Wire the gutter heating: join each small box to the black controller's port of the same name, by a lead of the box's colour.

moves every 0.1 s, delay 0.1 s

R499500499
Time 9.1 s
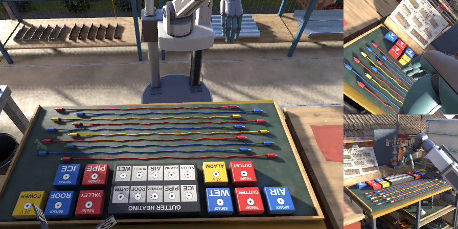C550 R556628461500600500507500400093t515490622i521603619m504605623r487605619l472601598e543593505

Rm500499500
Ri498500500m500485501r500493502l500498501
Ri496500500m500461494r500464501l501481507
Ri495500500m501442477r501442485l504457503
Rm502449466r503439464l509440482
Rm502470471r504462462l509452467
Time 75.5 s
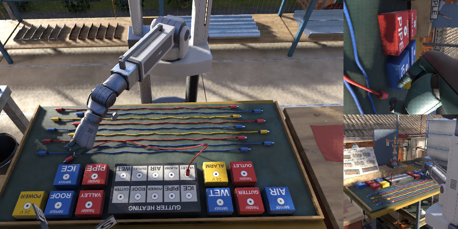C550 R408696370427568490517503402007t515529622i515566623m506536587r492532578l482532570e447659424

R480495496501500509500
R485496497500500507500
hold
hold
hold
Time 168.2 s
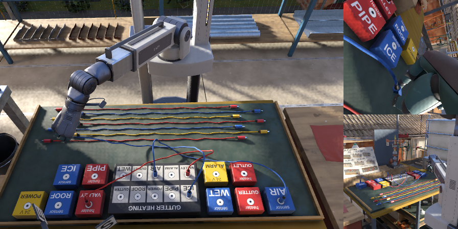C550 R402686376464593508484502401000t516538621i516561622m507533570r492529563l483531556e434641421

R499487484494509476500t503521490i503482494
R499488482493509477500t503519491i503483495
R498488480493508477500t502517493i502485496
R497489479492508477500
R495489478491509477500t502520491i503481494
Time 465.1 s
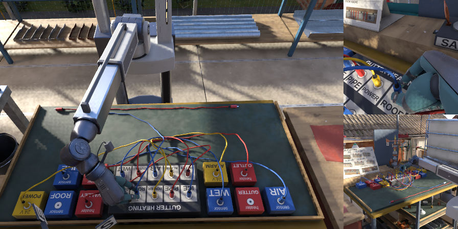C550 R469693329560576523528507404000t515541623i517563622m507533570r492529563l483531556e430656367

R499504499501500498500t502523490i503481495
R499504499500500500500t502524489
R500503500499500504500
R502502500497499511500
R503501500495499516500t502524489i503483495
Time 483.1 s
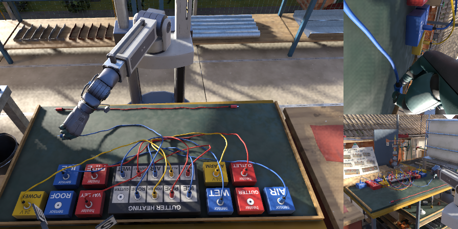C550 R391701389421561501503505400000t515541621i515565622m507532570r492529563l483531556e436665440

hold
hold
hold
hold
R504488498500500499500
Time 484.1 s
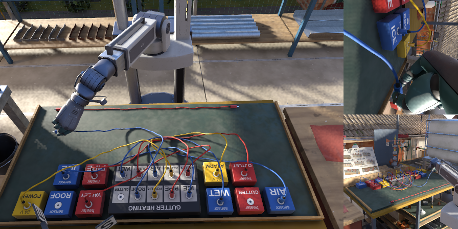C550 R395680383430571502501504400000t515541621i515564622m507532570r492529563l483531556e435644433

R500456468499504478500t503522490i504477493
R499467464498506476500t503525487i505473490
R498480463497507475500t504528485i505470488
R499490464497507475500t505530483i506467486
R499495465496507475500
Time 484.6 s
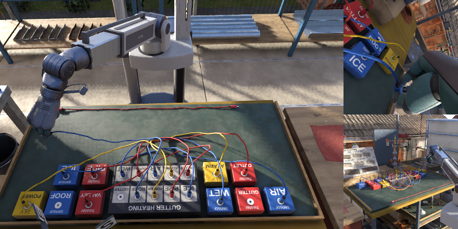C550 R396665365468595505491502400000t514541621i516563622m507532569r492529563l483531556e420622412

R498498465495508475500
R498500466495509476500t505531482
R498501467494509476500
R499503467493510476500
R500505468492511477500
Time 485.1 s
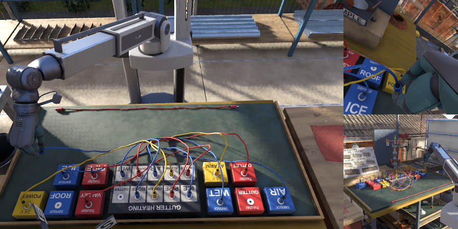C550 R397665346515599497475501403000t514541621i516563622m507532569r492529563l483531556e404621397

R499508469491511478500
R499512469490511478500
R500519469489511479500
R501526472489511481500
R501533481492508487500
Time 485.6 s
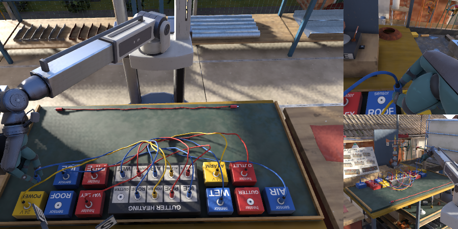C550 R399672328549583474455499410000t514541621i516563622m507532569r492529563l483531556e395636389

R500537491495504494500
R500531497498502498500t505528485i505471488
R500522499t505529483i505469487
R501511500t505528485i505471488
R501503500500500500500t504520490i503479493
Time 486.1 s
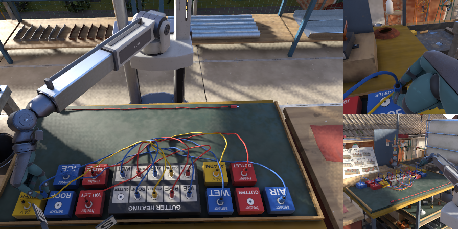C550 R399686326553579469452498412000t514541621i517563622m507532569r492529563l483531556e394651389

Rt503516493i501488497
R500500500
hold
hold
hold
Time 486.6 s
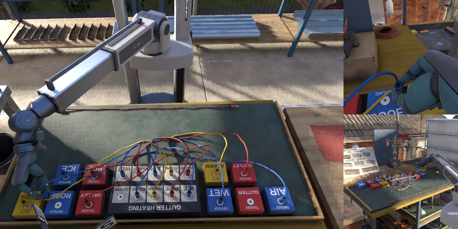C550 R399686326553579469452498412000t515541621i516565622m507532569r492529563l483531556e394651389

R507503497501500499500
R514506494503500498500
R514508494504500498500
R511509495503500498500
R506509497502500498500
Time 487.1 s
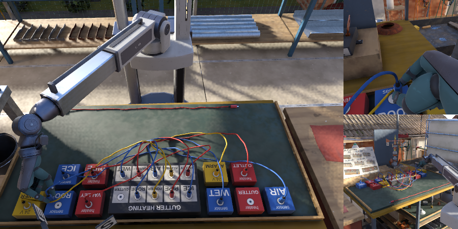C550 R405689324556578472452503412000t515542621i516565623m507532569r492529563l483531556e398652386

R502507499
R500505499
R501504499
R502502497
R504500495
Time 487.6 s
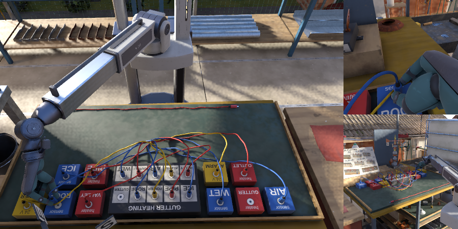C550 R405692323556578473452505413000t515542621i516565623m507532569r492529563l483531556e398655385

R504500494
R505500494
R505500493
R505500493
R505500494
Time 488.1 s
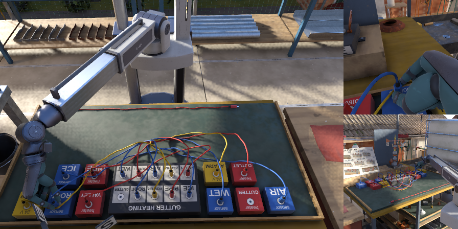C550 R408692320556578473452505413000t515542621i516565623m507532569r492529563l483531556e400654382

R504500495
R502496498
R498492502
R493492506
R488493509
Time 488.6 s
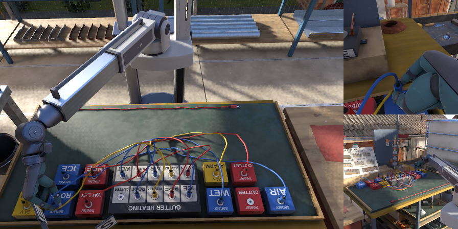C550 R407689320556578473452505413000t515542621i516565623m507532569r492529563l483531556e400652382

R486494510
R486494509
R486494509
R488494509
R493496506
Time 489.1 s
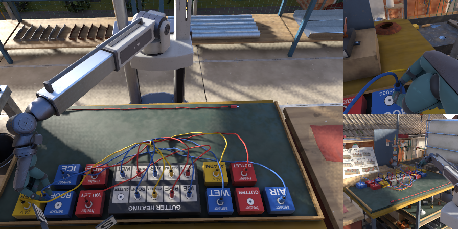C550 R400686325556578473452505413000t515542621i516565623m507532569r492529563l483531556e394649387

hold
hold
hold
R508504495499500500500
R516507491498500500500
R517509491498500501500
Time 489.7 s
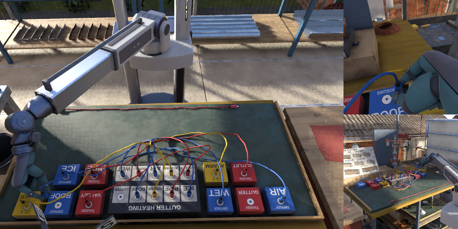C550 R402687324557578472452504412000t515542621i516565623m507532569r492529563l483531556e396651386

R514510493498500501500
R508509496
R502507499
R500505500
R500504500
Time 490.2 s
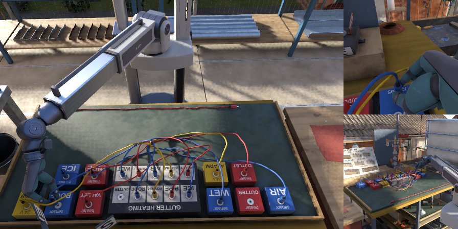C550 R406691322556578470452501412000t515542621i516565623m507532569r492529563l483531556e399655385

R500504499
R500505499
hold
hold
hold
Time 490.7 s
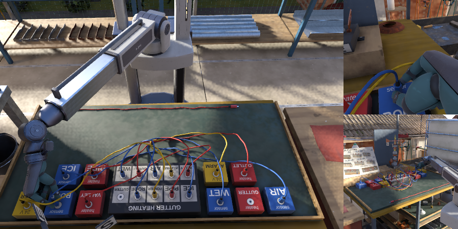C550 R406693322556578470452501412000t515542621i516565623m507532569r492529563l483531556e399657385

R501502500498500501500t501512495i501489498
R501504501497500502500t501510496i500492498
R501504501498500502500
R501504500501500504500t501511496i501490498
R502503498505500509500t501512495i502489498
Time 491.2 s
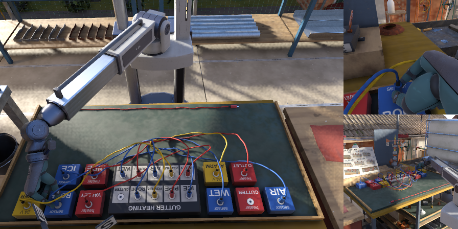C550 R406694323554578468452497412000t516542621i515566622m507532569r492529563l483531556e401658386

R503501498508500514500i502488498
R503500498510501516500t501513494i502486497
R503500498510501517500t501514493i502485496
R503500498510500517500t501515494
R502500498509500516500t501514494i501486497
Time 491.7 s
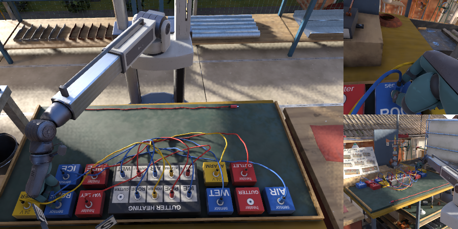C550 R407694322530593481452497412000t516543621i517566623m507532569r492529563l483531556e412650380

R502500498506501510500
hold
hold
hold
R499502500499500498500t502523488i503476492m500500502r500501500l501500503
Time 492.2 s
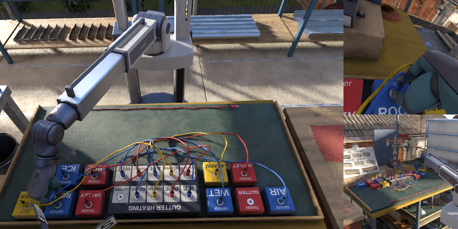C550 R407694322519597487452498413000t516542621i516566623m507532569r492529563l483531556e415648378

R498502500498500496500t504534479i506463485
R499504500t505535478i507463484m500500501l501500502
R499506500t505535477i507463484
R500509500m500500499r500500498
R500511499500500500500
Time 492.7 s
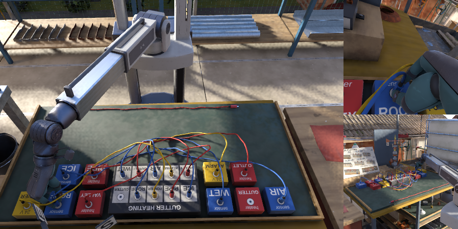C550 R407695322522596485451498413000t517543621i516565623m507533571r492529565l483531557e414650379

R500511499500501500500
R500510500500503500500
R501510500500509500500
R502510499501514500500
R502510499501517500500
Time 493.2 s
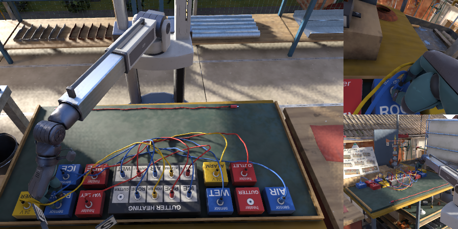C550 R407696323521596481443496418000t517544621i516565623m507533570r492529565l483531557e418652380

R502511499501518500500
R502511499501518500500
R502511499501517500500
R501511499501511500500
hold
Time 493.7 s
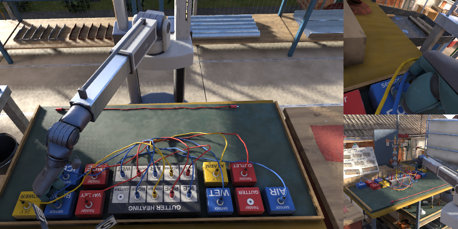C550 R407696322514596475421496439000t515544620i517566623m507533570r492529565l483531557e426652378

hold
R500507499
R500502499
R500500499
R500499499501500500500
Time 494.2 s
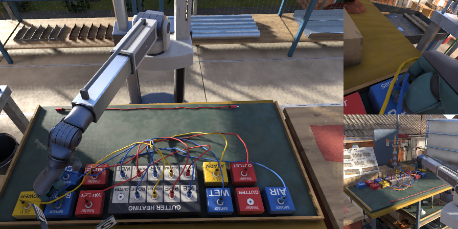C550 R407696322514596476420496440000t515544620i516566623m507533570r492529565l483531557e427651377

hold
Rt506531481i505465486l500499500
Rt504524487i503473491m500499499r500499497l500500499
Rt503517492i502482495
Rt503518491i501481495
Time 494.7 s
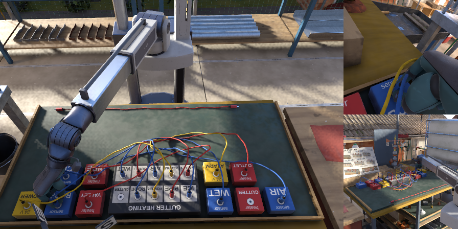C550 R407696322514596477420497440000t515543621i519565623m507532570r492529563l483531556e426651377

Rt503522489i499477493r499500499l501500501
R500499500t503517492i501483496
R500499500i502483496
hold
hold
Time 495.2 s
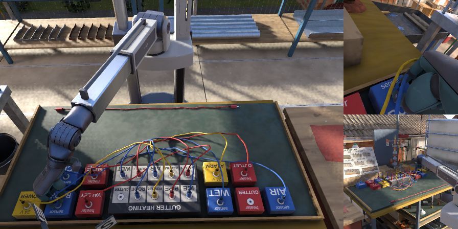C550 R407696322514596477420497440000t515542621i516566623m507532570r492529563l483531556e427651377

Rt501509496i501491498r500501500
Rt499500500i499500500r500500499l501500500
R500500500t500499500i500501500r500500499l500500499
Rr500500499l500500499
Rt500499500i501500500l500500501
Ri500501500l500500501
Rt500497500i500504500
Ri500504500
Rt500494500i499502500m500500503r499501504l500501504
Rt500491500i499499499m500502510r499500506l500500506
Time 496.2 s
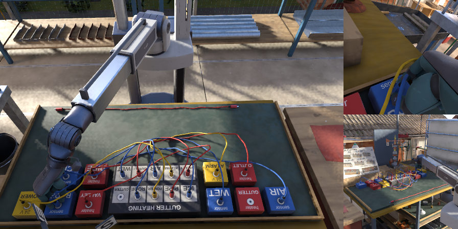C550 R407696322514596477420497440000t515537622i516572623m507532570r492529564l482531556e427651377

Ri499498500m500501508r499502512l500500508
Ri500497500m500503511r500501509l500501510
Ri500497500
R500500499i500497500m500502506r500501504l500501506
R498494503i500497500m500502504
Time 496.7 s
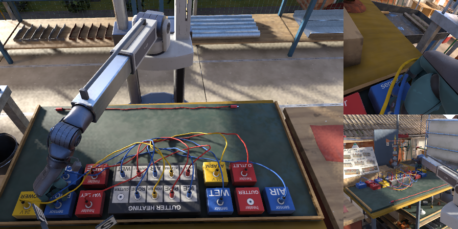C550 R407696322514596477420497440007t515530621i515568623m507535584r492530576l482532568e427651377

R494484509
R490474515
R486467520
R483462526501499500500
R481460531502498501500
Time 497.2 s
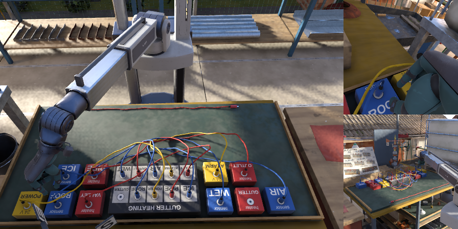C550 R401681331514596477421497439006t515530621i515566623m507536586r491531578l482532570e421638386

R479468538506495504500
R478483546510491508500
R477494550513487511500
R477499551515485513500
R475500551515485514500
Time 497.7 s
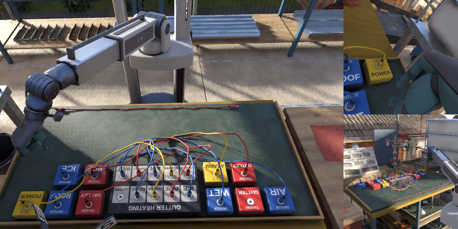C550 R388671357500600496434497425006t515530621i515566623m507536586r491531578l482532570e413628404

R475500550514485515500
R474501548513484516500
R473501546512484517500
R474501543511484518500
R475502540510484519500
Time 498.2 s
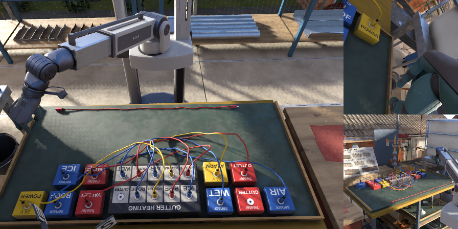C550 R373671384468594513460500408006t515530621i515566623m507536586r491531578l482532570e408629425

R476504536509484520500
R478506533508484520500
R480511530506484520500
R483519527505484520500
R487526521504486518500
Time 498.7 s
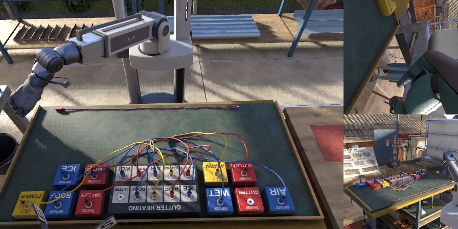C550 R359676402432573508490502401006t515530621i515566623m507536586r491531578l482532570e407641445

R491532515502489514500
R495531509501492510500
R498525504501496505500
R499516501500498502500
hold
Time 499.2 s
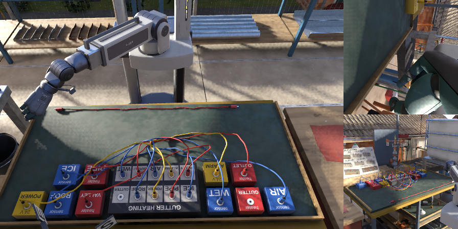C550 R356689407421561500503503400006t515530621i515566623m507536586r491531578l482532570e408657454

hold
R501500499
hold
B497502500
B488509500
B476519500
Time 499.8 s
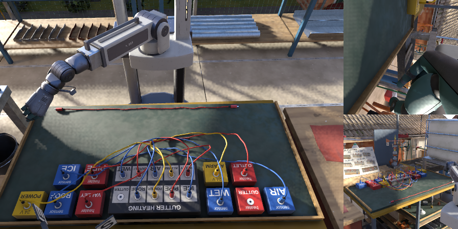C550 R356690407421561500503503400006t515530621i515566623m507536586r491531578l482532570e409657456

B466526501
B462529501
B463528500
B469523500
B480515501
